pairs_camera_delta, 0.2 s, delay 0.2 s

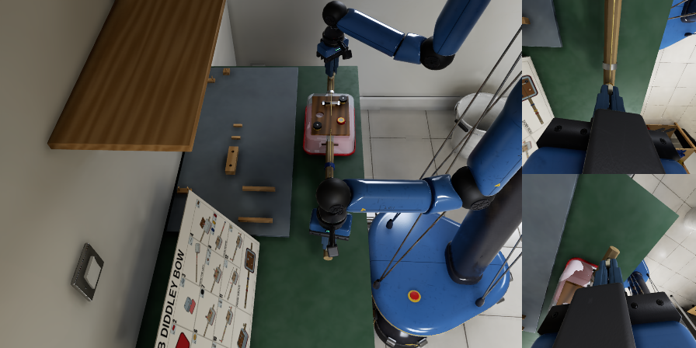R 240 -352 1538, 7 59 80, 82 -49 28, 7. L 174 178 1156, 8 59 80, 97 15 -20, 7. Base. Camera 1142, -8 -59 -80

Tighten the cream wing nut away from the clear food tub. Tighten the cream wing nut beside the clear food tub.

R: position x=+0 y=+1 z=-2 rotation rx=-3.2 ry=-21.9 rz=-30.0 grip=-7 | L: position x=+0 y=-1 z=+0 rotation rx=-3.3 ry=-22.1 rz=-30.0 grip=-7 | base forward=+0 left=+0 turn_left=+0.0
